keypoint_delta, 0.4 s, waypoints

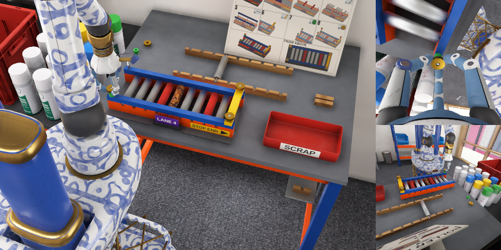R -257 974 1020, 0 100 0, -46 0 -89, 26, tips 0 -22 147, 18 10 146, -18 11 147. Base. Camera 1077, -1 75 66, 100 1 0

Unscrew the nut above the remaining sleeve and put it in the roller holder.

R500498500533500473469500525t500495500i505503500m495502500 B500500500
